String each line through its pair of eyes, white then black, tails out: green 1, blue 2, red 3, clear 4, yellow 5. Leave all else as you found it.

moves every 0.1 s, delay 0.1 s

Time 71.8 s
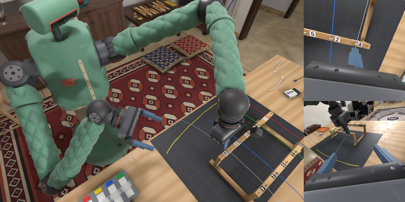C550 R503639329593531478477500403110e380721313 L566655324512598484420500440000e560583459

L499499501
hold
L498500501
L495502505499500499500
L492503511497500497500
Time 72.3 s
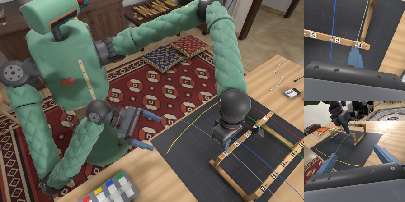C550 R503639329593531478477500403110e380721313 L566655325513598483420500440000e560583460

L486505519495500496500
L481506525494500496500
L478508528494500496500e506510527
L479507527495500496500e505511524
L483506521e504508517
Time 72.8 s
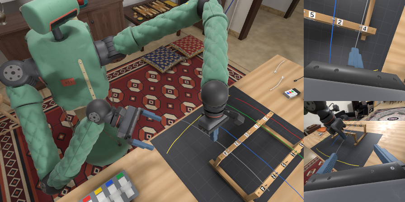C550 R503639330593531478477500403110e380721313 L557658336520595474420500440000e562587475

L488504515499500499500
L493502508
hold
hold
hold
hold
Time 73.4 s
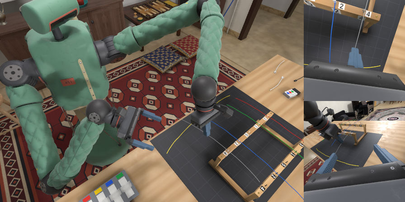C550 R503639329593531478477500403110e380721313 L554660340520594473420500440000e562588478

L500499499
L501499498
L503500497
L503500497
L503499496
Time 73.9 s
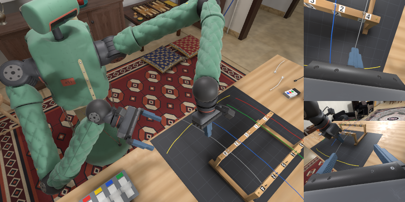C550 R503639329593531478477500403110e380721313 L556659339520594473420500440000e562587477

L503499495
L503499495
L504499495
L506496491501500501500
L509495485503500502500
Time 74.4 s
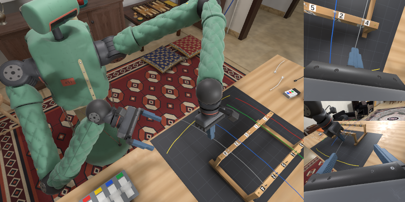C550 R503639329592531478477500403110e380721313 L558659336520594474420500440000e562586474

L513492478506500504500
L515492475507500505500e496495460
L514492477506500504500e497499464
L511496484504500503500e498501472
L506497492
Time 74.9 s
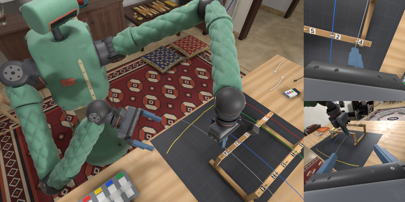C550 R503639329592531478477500403110e380721313 L566655325513598483420500440000e560584460

L501498498
hold
hold
hold
hold
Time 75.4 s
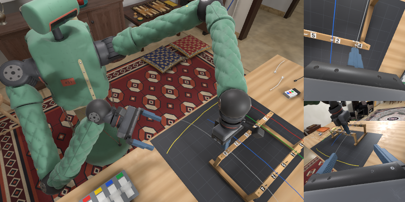C550 R503639329592531478477500403110e380721313 L566655324512598483420500440000e560583459

L496501505499500499500
L491503511498500498500
L485505520496499497500
L481506526494499496500
L479507529494500495500e505509529
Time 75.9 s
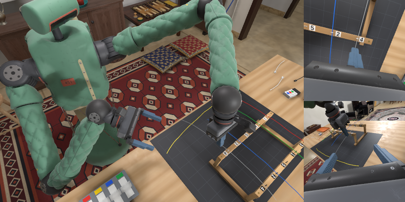C550 R503639329593531478477500403110e380721313 L561657331516596479421500439000e561584468

L478507528495500496500
L482506521497500498500
L487504515498500499500
L493502508
L497501503
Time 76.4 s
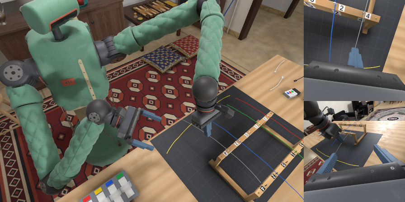C550 R503639329593531478477500403110e380721312 L554659340520594473420500440000e562587478

hold
hold
L499499500
L501499499
L502500497
L503500496
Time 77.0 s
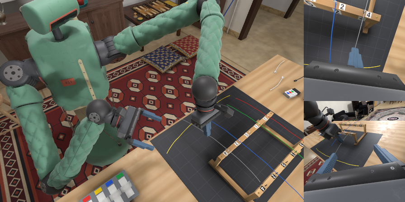C550 R503639329593531478477500403110e380721312 L555659340520594473420500440000e562587478

L503500496
L503499496
L503499495
L504498494
L506497490502500501500
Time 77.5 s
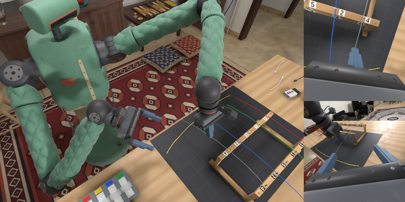C550 R503639329592531478477500403110e380721312 L557659337520594473420500440000e562586475

L509495486504500502500e499497475
L513493478506500504500
L516493475506500505500
L515492476506500504500
L511494483504500503500
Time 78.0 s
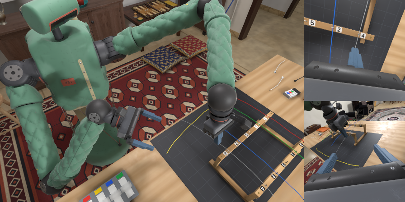C550 R503639329592531478477500403110e380721313 L564656327514597481420500440000e560583462

L505497492
hold
L499499501
hold
L498500501
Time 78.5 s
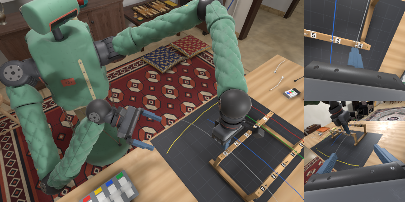C550 R503639330592531478477500403110e380721312 L566655324512598484420500440000e559582459

L495501505499500499500
L491502510498500498500
L485504518496500496500e504505516
L480507525494500495500e505508524
L478508529494499496500e505509528
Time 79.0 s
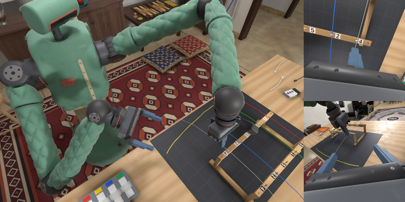C550 R503639329593531478477500403110e380721313 L562656329516597480420501440000e561584467

L479507528495499497500e504508525
L483505521497500497500e503506517
L487504514
L492502508
L497501503
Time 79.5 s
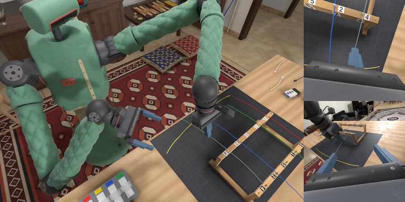C550 R503639329593531478477500403110e380721312 L554659340521594474420501439000e562586477

L499500501
hold
hold
L500499500
L501499498
L503500497
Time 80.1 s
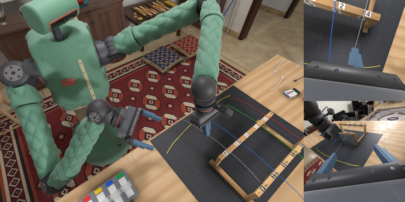C550 R503639329593531478477500403110e380721312 L554659340521594474420501439000e562586477

L504500496
L504499496
L503499496
L503499496
L503499495
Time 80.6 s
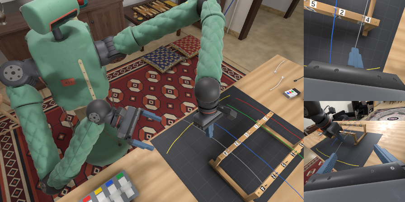C550 R503639329592531478477500403110e380721312 L556659338521594474420501439000e561586475

L505497491501500501500
L509495485503500503500
L514493478505500504500
L516492475506501505500e497497462
L514493478505501504500e498500465
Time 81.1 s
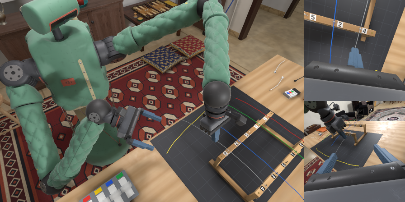C550 R503639329592531478477500403110e380721312 L562657330516596479420500440000e560583465

L511495484504500503500
L506497492
hold
hold
hold
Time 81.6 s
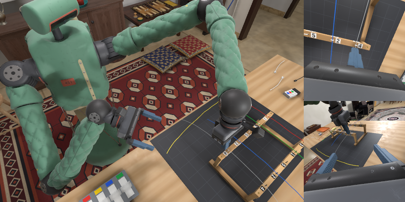C550 R503639329593531478477500403110e380721312 L566655324512598483420500440000e560583459

hold
hold
L495501505499500499500
L490503510497500498500
L485505519495500497500
L481507525495500496500
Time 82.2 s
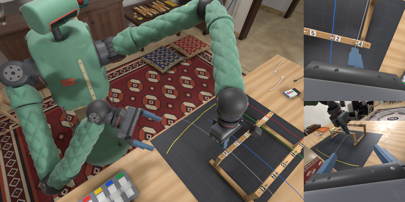C550 R503639329593531478477500403110e380721313 L564656327514597481420500440000e560583464

L479508528495500496500e505509526
L478508527495499496500e505510524
L483507522
L488503515499500499500
L493502508
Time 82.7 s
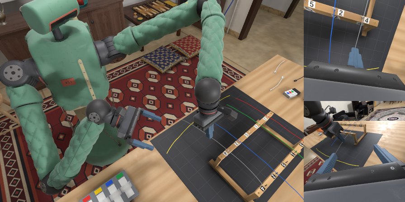C550 R503639329593531478477500403110e380721312 L555659339520594473421500439000e562586477

hold
hold
hold
L499499499500499500500
L499498497500498500500
L500498496500497500500
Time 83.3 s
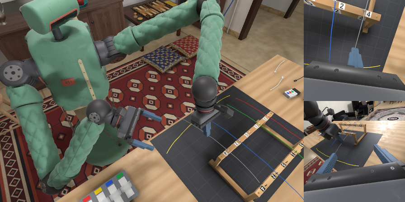C550 R503639329593531478477500403110e380721312 L554659340520594474421500439000e561586477

L500499497500497500500
hold
L499500500
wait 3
L499500500
L500500499
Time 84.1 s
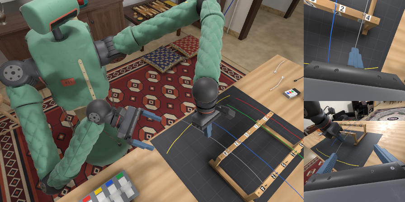C550 R503639329593531478477500403110e380721312 L554659338521594474423500436000e561585476

L500500499
L500500499500499499500
L501500498
L502499497
L502499496
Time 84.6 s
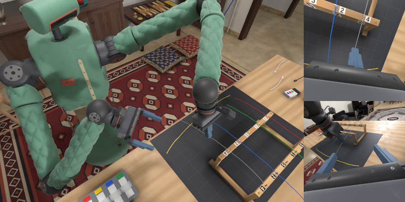C550 R503639329593531478477500403110e380721312 L555659337522594475423500436000e561584474

L503499495
L506498491502500502500
L510495486504501503500
L515493479505502504500e498498469
L517492475506502504500e498499464
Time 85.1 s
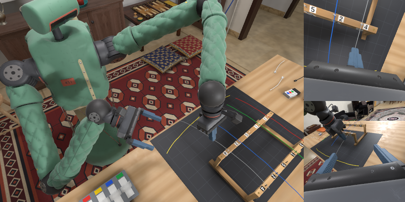C550 R503639329592531478477500403110e380721312 L559657332519596478423500436000e560583467

L516494478505501504500
L511494484504501503500
L506497493
hold
hold
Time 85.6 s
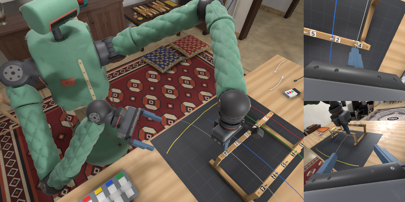C550 R503639329593531478477500403110e380721313 L566655324513598485422500438000e559582458

hold
hold
L498500500500500500516
hold
hold
hold
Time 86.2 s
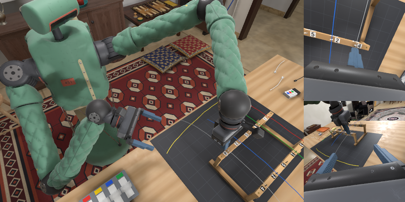C550 R503639329592531478477500403110e380721312 L566655324513598484421500438011e559582458

L499499501
L500493500499500499500
L502488498497501498500
L505487493495501497500
L508492489495501496500
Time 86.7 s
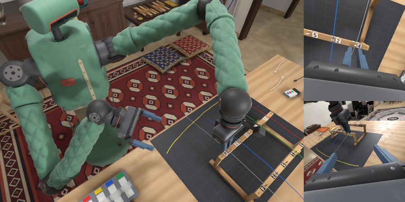C550 R503639329593531478477500403110e380721313 L567652323514597482421500439016e559581459

L509498485495501496500
L509503485495502496500
L506509490496501497500e503509491
L503512496497500498500
L500510500498500499500
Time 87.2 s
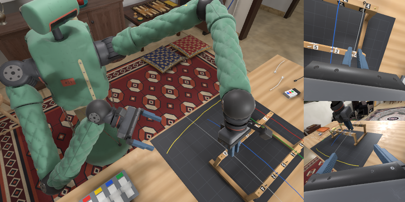C550 R503639329593531478477500403110e380721312 L571653317519595474420500440016e559583457

hold
hold
hold
L498500500500500500484
hold
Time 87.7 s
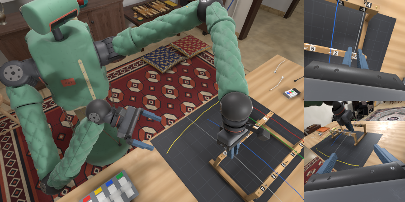C550 R503639329593531478477500403110e380721312 L572655317520594473420500440016e560583457

L499500501
hold
L500500499
L506500489501500500500
L514500479502500501500
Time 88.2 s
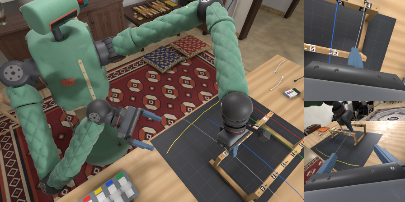C550 R503639330592531478477500403110e380721312 L573655315520594473420500440000e559583455

L518500472503500502500
L519500472503500502500e496508459
L520500472503500502500e496511458
L520500473503500502500
L518500474503500502500
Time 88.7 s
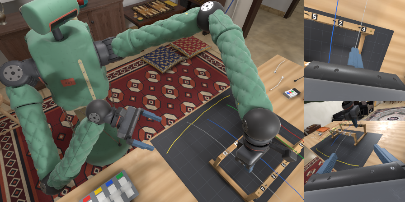C550 R503639329592531478477500403110e380721312 L584655301516596479420500440000e557585438

L517499475502500501500
L510500484
L503499494
hold
hold
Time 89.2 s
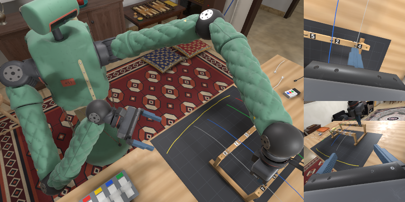C550 R503639329593531478477500403110e380721312 L589655294514597481420500440000e555587429

L498500501500500500500
L498501500500500500512
hold
hold
L499499501
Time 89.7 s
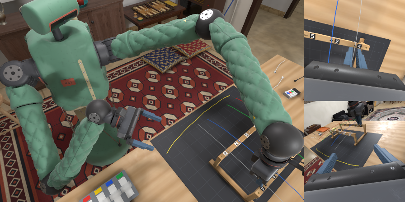C550 R503639329592531478477500403110e380721312 L588655293514597480420500440012e555587429

L499496502500501499500
L497485504499505497500
L494473509498510495500e501496509
L489474523499514494500e505495522
L486486537502516494500e508498531
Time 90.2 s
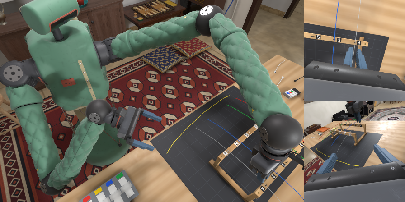C550 R503639329593531478477500403110e380721312 L587647298517596477413504451012e556584436

L484496545504517495500e510501536
L483499547505518495500e510503538
L483500548505518495500e509504537
L482500549505518495500e508506538
L482500548505517495500e507508538
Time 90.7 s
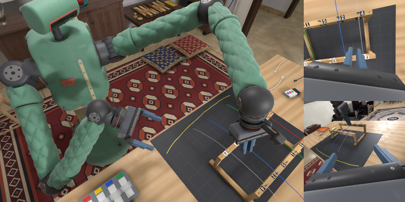C550 R503639329593531478477500403110e380721312 L578646321520596478403515481012e560584460

L482500548506517495500e507510537
L483500549506518495500
L483500549505518495500
L482500549505518496500
L483500548505517495500e505520537
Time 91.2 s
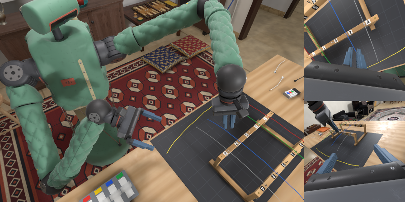C550 R503639330593531478477500403110e380721312 L570646346522595479404525513012e563591484

L483500548506517495500e505524537
L483501547506518495500
L484507542506518497500
L485514535506516499500
L487523526508515503500
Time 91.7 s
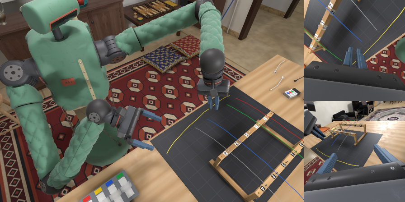C550 R503639330593531478477500403110e380721312 L562648367522596481415529544012e565604503

L489529519510514507500
L490534513511513509500
L490536511511513509500e505509491
L490537511511514509500e505508490
L492535511510513509500
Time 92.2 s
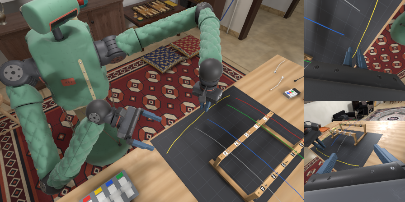C550 R503639329592531478477500403110e380721312 L557665375506600495426507567012e567611503

L494522507506508506500
hold
hold
hold
L499509500
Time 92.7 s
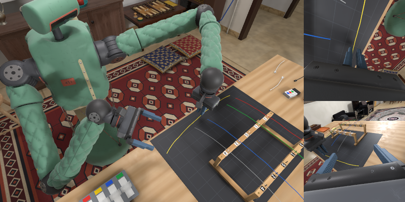C550 R503639329593531478477500403110e380721312 L556671376500600500431500572012e567611502

L500518500
L500522501
L500520501
L499516501
L498511500
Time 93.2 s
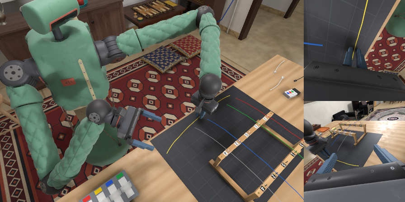C550 R503639329592531478477500403110e380721312 L556680376500600500431500572012e568613501

L498505500
hold
hold
L499501501500500500488
hold
hold
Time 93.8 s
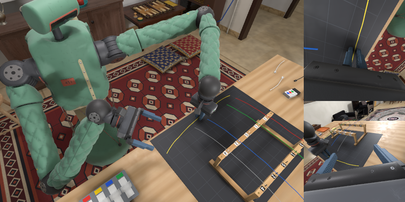C550 R503639329593531478477500403110e380721312 L556681376500600500431500572001e568614501

hold
L499497501
L498492502
L494483507
L489474515499498500500
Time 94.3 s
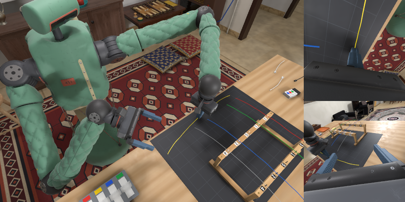C550 R503639329593531478477500403110e380721312 L555678377500600500430500572000e567613503

L486468522499494500500e498511519
L485463528499490500500e497516523
L487463529499486500500e497517522
L492463528498482500500
L497468523498480500500
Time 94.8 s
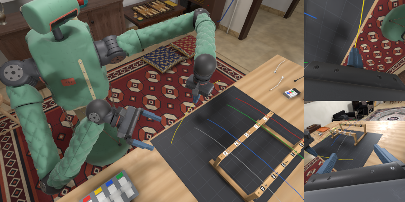C550 R503639329593531478477500403110e380721312 L550660390500600497418502557000e566623515

L499475519498480501500
L499484514499481501500
L500491510499480500500
L500496507498480500500
L499498507497480500500
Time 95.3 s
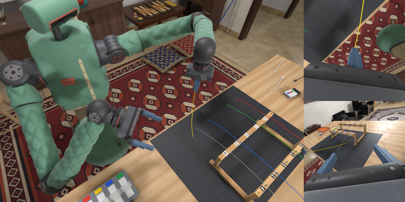C550 R503639329593531478477500403110e380721313 L550652397501600493403503525000e565630521

L499499508498480501500
L499499507498480500500
L500500506498480500500
L499501506498480500500
L499501507498480500500
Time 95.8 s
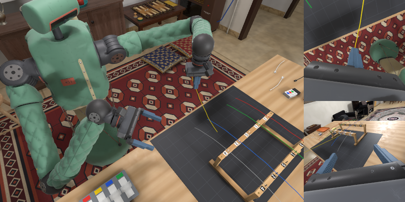C550 R503639329593531478477500403110e380721312 L550652400503599490401502489000e564637524

L500502507497480500500
L501502506497481500500
L501503504498482500500
L503505499498484500500
L507507493498488500500
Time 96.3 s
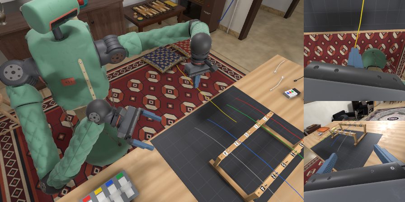C550 R503639329593531478477500403110e380721312 L551653402507599488409501458000e563643526

L509508490499492500500
L509506489
L506504491
hold
hold
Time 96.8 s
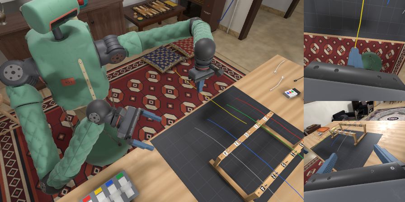C550 R503639329593531478477500403110e380721313 L555656397508599488413501451000e564638524

hold
hold
L499501499
L499501498
L499502496
L498504494
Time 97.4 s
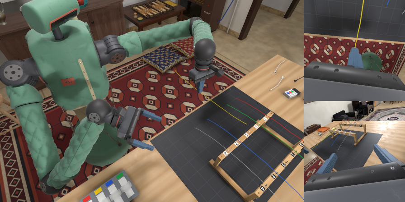C550 R503639329593531478477500403110e380721312 L555656397508599487412501452000e564637524

L498505492
L498506491
L498505492
L499504493
L500502494e502492493
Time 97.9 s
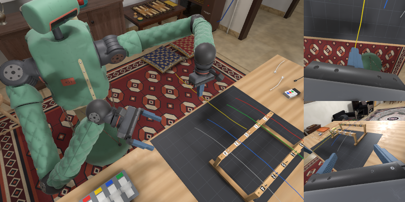C550 R503639329592531478477500403110e380721313 L555659392508599487412501452000e565632521

L501501495
L502501496
L504500496
L507499494
L511498492500501501500
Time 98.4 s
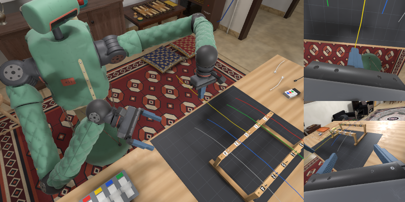C550 R503639329593531478477500403110e380721312 L557659390508599487412501452000e565630519

L516497488501502501500
L520496484
L523495479502502500500
L524495477502503501500
L525495474502503501500
